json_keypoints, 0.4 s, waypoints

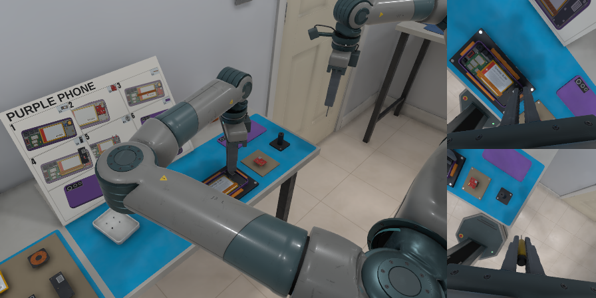R 462 -287 999, 0 0 -100, 37 -93 0, 14. L 555 36 885, 0 0 -100, 83 -56 0, 10. Base. Camera 83 537 1545, 53 -53 -66, -70 -71 0
{"right": {"points": [462.5, -287.1, 1119.2, 456.1, -271.5, 999.2, 468.8, -303.1, 999.3]}, "left": {"points": [554.9, 35.4, 1004.9, 567.6, 27.2, 885.0, 542.8, 43.9, 884.9]}, "base": [0.0, 0.0, 0.000]}

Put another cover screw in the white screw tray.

{"right": {"points": [462.5, -286.9, 1119.4, 458.8, -277.8, 999.4, 466.2, -296.5, 999.5]}, "left": {"points": [553.5, 35.4, 1004.8, 563.3, 23.8, 884.8, 544.1, 47.5, 884.8]}, "base": [0.0, -0.1, 0.000]}
